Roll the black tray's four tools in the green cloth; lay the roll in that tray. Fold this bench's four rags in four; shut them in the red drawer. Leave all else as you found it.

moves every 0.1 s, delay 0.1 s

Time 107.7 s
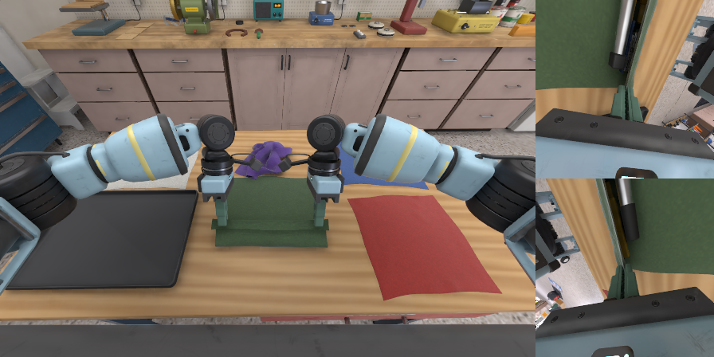C548 R530613311499587451500549587002e595562295 L474613314501587450500450413003e411562297 E500549

R501508506498500499500e493500503 L499509505498500501500
R501506504 L500507504
R501504502
L499502501500500500500
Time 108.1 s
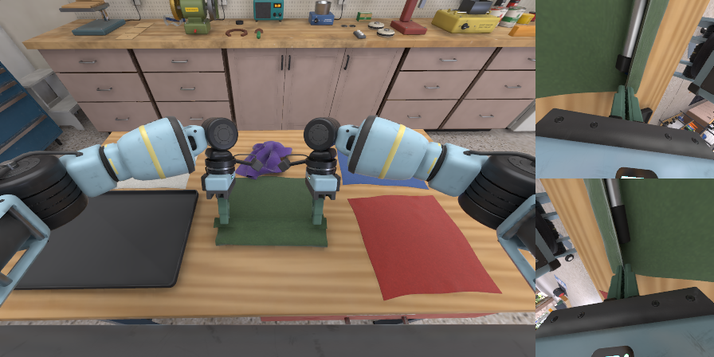C548 R531616314500586448500552586002e593562296 L474616316500585448500448415003e413563297 E500549

L499501500
hold
hold
R500500500500499500510 L499500501501501501506
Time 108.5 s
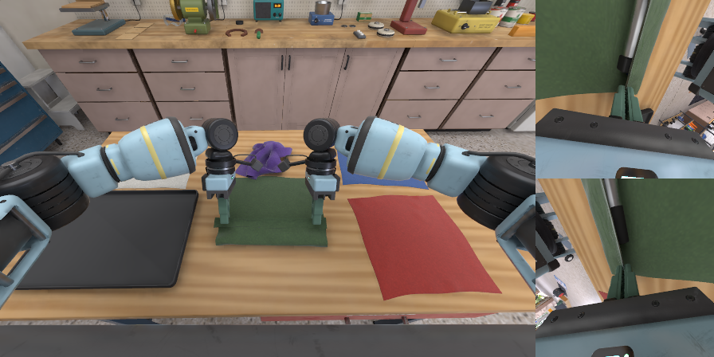C548 R531616314500586448500552586002e592562296 L474616316500585448500448415003e413563297 E500549

R500499501500499500515 L499499501501501501515
R500499502 L500499502501500500500
R500498503501500500508 L500499503502500500507
R500498505502500500500 L500498505503500500500
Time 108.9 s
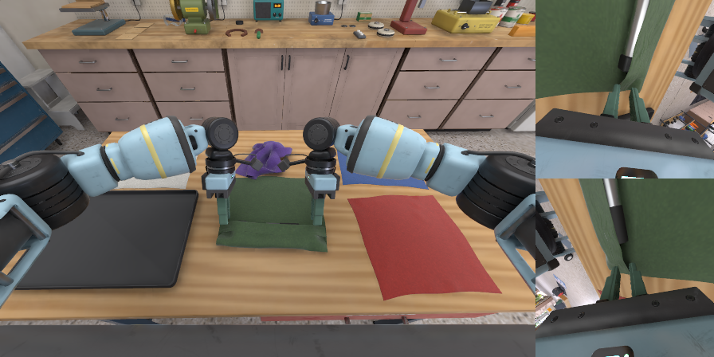C548 R531616315500586449500551586025e592562296 L473616317500586449500449414025e413563297 E500549

R500497508503500500505 L501496507504500500506
R500496513505500499500 L500496513505500500500
R500495518508500499504 L500495518507500500503
R500494520509500500500 L500494521508500500500
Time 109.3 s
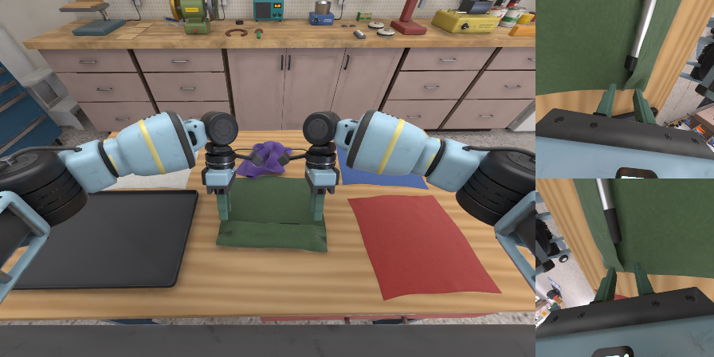C548 R531614320501590456500544590034e591559297 L473614322500590456500456410034e414561298 E500549

R500494520509500500503 L501494520509500500503
R500494520510500500500 L501494519510500500500
R500493519511500500500 L500493520511500500500
R501493519511500500500 L499493520511500500500
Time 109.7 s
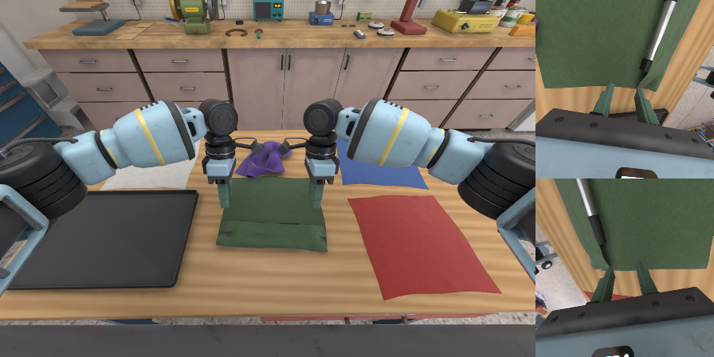C548 R531612328501595469500531595037e591556298 L474611331500595469500469405037e414557299 E500549

R500494520511500500500e501490501 L500494519511500500503e499490501
R500496520510500500500e500491501 L500496520510500500500e500490501
R500497520509500500503 L500497520510500500500
R501502520509500500500 L500503520509500500500
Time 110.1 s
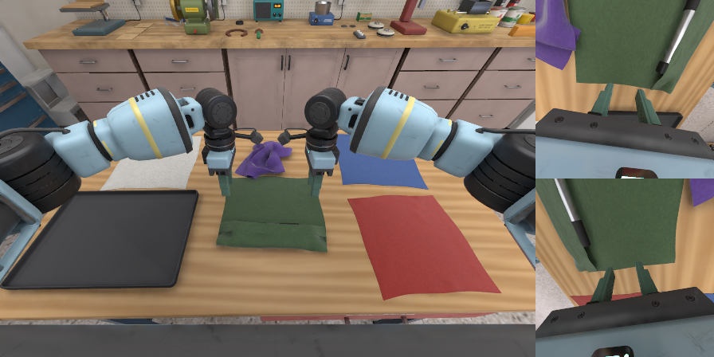C548 R531610337500599483500517599040e591553298 L474610339500599484500484401040e414554299 E500549

R500506522509500500500 L500506522509500500500
R500510522508500500500 L500510523508500500500
R500512521507500500500 L500511522507500500500
R500511518506500500500 L500511518506500500500
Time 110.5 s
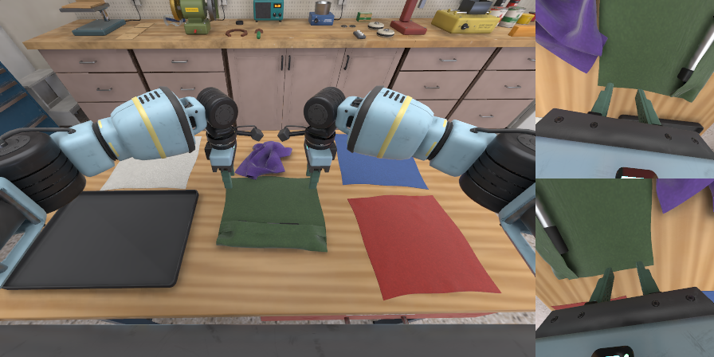C548 R531614348500600496500504600040e589554299 L474614350499600497500497400040e417555300 E500549

R500509513505500500500 L500509513505500500500
R500505507 L500505506
L500502502
hold
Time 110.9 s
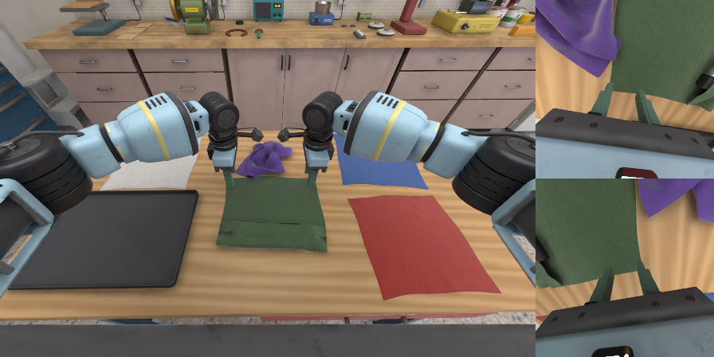C548 R531616350500600500500500600040e588555299 L474616353499600500500500400040e418556300 E500549

hold
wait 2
R501502501500500500496 L500502501500500500497
R501504503500500500490 L500504502500500500491
R500507504 L500506504
